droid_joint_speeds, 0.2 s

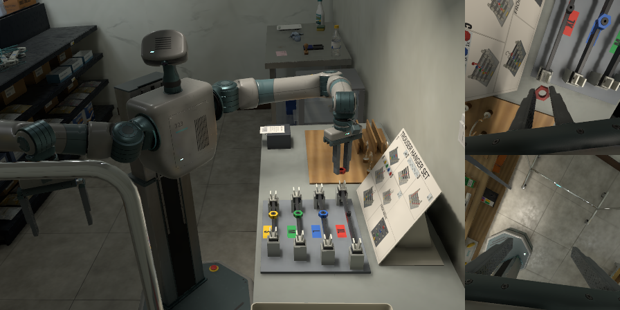R joints 61 124 -42 128 -63 98 -135, 221 -566 284, 0 0 -100, -54 -84 0, 128. L joints 87 56 -79 113 92 -99 32, 546 319 143, -1 0 -100, -41 -91 0, 30. Torso joints 690. Base. Camera 1255 -946 974, -62 63 -47, 74 67 -8

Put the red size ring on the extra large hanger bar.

[0.00, 0.00, 0.00, 0.00, 0.00, 0.00, 0.00, 0.00, 0.01, -0.59, -0.02, -0.50, -0.10, -0.03, 0.13, 0.85, 0.000, 0.000, 0.000, 0.00]
